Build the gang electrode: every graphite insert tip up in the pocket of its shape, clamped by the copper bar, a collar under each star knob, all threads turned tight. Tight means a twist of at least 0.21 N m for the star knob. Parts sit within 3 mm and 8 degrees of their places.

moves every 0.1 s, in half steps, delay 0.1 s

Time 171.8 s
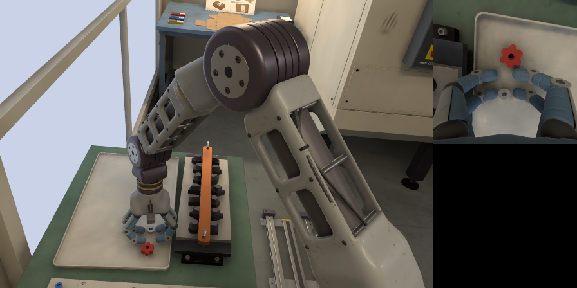C534 R475673396503599487402500478021t518482631i518519630m482520630r482480630e517541359

Rt500502500i500497500
Rt500498500i500499500m500499500r500501500
Rt500500499i500497499m500497499r500503499
Rt500502498i500494497m500494497r500506497
Rt500504497i500493496m500492496r500508496
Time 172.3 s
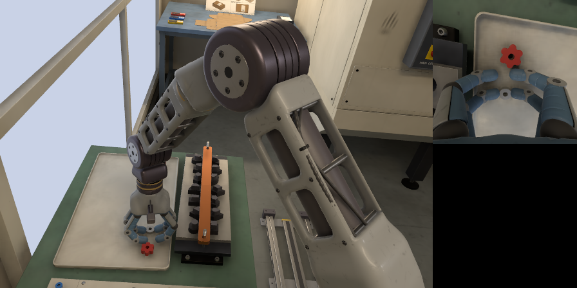C534 R475673396503599487402500478016t518482631i518515630m482517630r482483630e517541359

Rt500505498i500493497m500491497r500509497
hold
Ri500498500r500508497
hold
R502498501t500498503i500508504m500498501r500502501
R502494501
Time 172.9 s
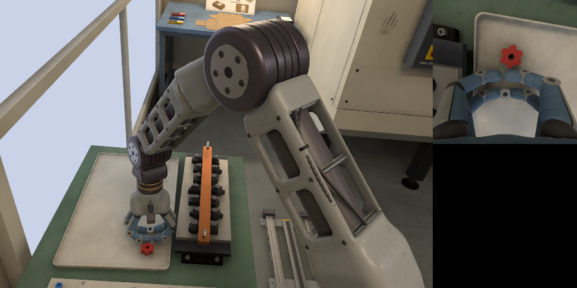C534 R475673396503599487402500478002t518488628i518507627m482516630r482484630e517541359

R500484500
R500472500m500496499
R501448498t500499500r500504499
R505426498
R521410491m500496498r500505498
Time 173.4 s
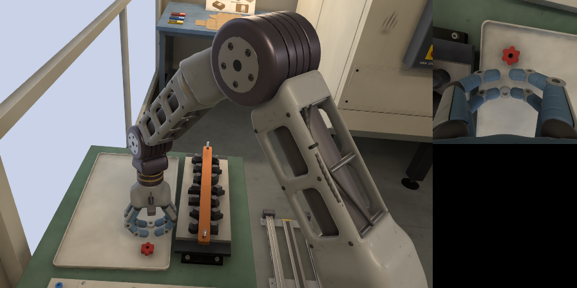C534 R476667396503599487402500478012t518486631i518514630m482516632r482483632e520538357

R544410483m500495498
R570432471498502499500r500505497
R587460462r500506497
R594482461498504499500m500494498
R591496462m500494497r500506497
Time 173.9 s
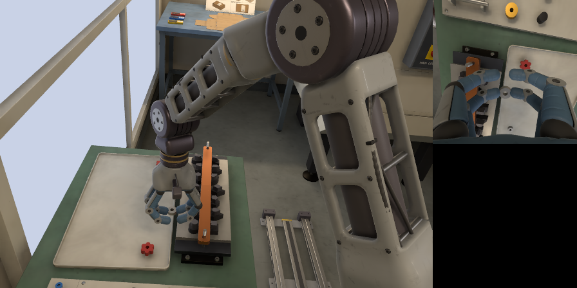C534 R492648389502599486402500479013t518485631i518514631m482516632r482484632e534524346

R581504466500502500500
R563508472r500507497
R542510483m500493497
R523512492
R510510497r500508496
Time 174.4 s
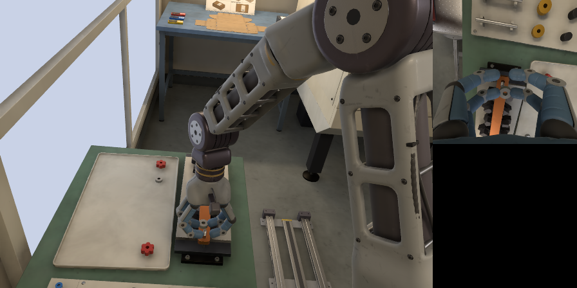C534 R508650382502599486402499481013t518485631i518514631m482516631r482484631e544518340

R503508499m500493496
R500506500
R500506500m500492496r500508496
R500502500500502500500
Rr500509496
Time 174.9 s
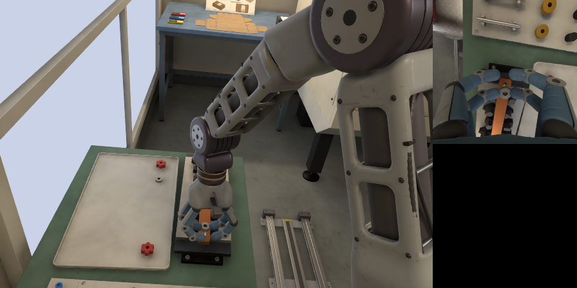C534 R509651382502599486402499481013t518485631i518514631m482516631r482484631e544518341

hold
Rm500491496r500509495
hold
R500502500501500498500
R500506500503500497500r500509495
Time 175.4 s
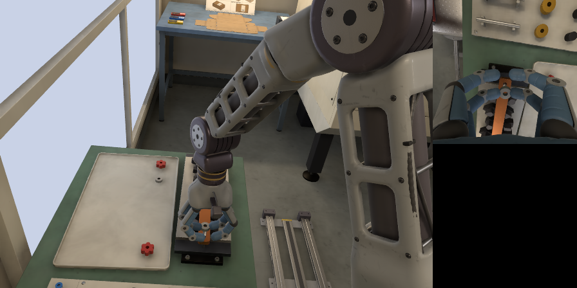C534 R509651382502599486402499482013t518485631i518514631m482516631r482484631e544518341

R500506500m500490495
R500506500r500510495
R502508501
R501510498
R500514500
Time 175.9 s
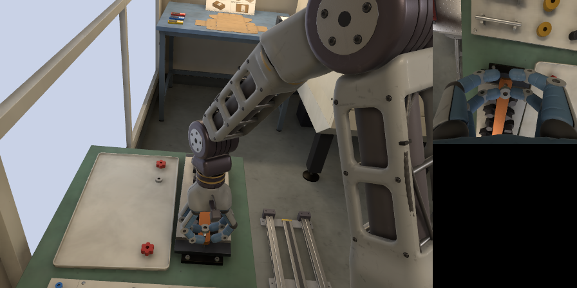C534 R509653382503599488402501482013t518485631i518514631m482516631r482484631e543519341

R500518500m500489495
R500520500
R500518500r500511495
R500514500m500489494
R500510500
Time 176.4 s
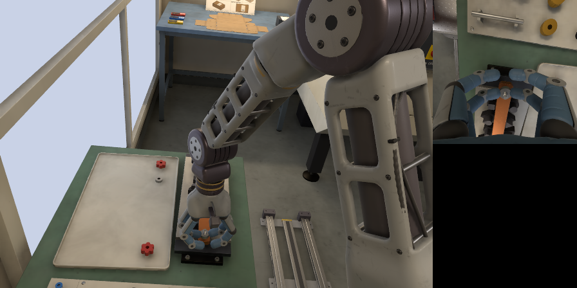C534 R509658382503599488402501482013t518485631i518514631m482516631r482484631e541520344

R500506500m500488494
hold
hold
Rt500498500i500502500m500490494r500509495
Rt500494500i500506500m500494495r500506495
Rt500491500i500509500m500499495r500501496
